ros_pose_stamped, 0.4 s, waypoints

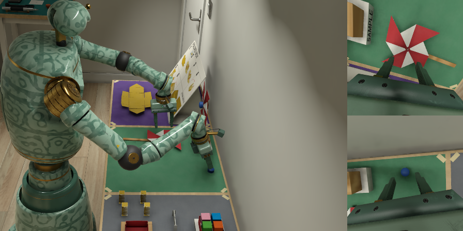R 641 -256 54, 35 -2 -93, -2 -100 1, 53. L 512 3 75, 6 -9 -99, -99 11 -7, 58. Base. Camera 84 -1557 1162, 24 81 -54, 97 -24 8
right_pose: {position: {x: 0.6410, y: -0.2558, z: 0.0545}, orientation: {x: 0.984, y: -0.010, z: 0.180, w: 0.007}}
right_gripper: {position: 0.0525}
left_pose: {position: {x: 0.5116, y: 0.0035, z: 0.0752}, orientation: {x: 0.665, y: -0.745, z: 0.054, w: 0.008}}
left_gripper: {position: 0.0581}
base: {forward: 0.0000, left: 0.0000, turn_left: 0.000}

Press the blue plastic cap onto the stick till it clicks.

right_pose: {position: {x: 0.6410, y: -0.2559, z: 0.0543}, orientation: {x: 0.984, y: -0.009, z: 0.180, w: 0.007}}
left_pose: {position: {x: 0.5155, y: 0.0354, z: 0.0826}, orientation: {x: 0.807, y: -0.582, z: 0.097, w: 0.017}}
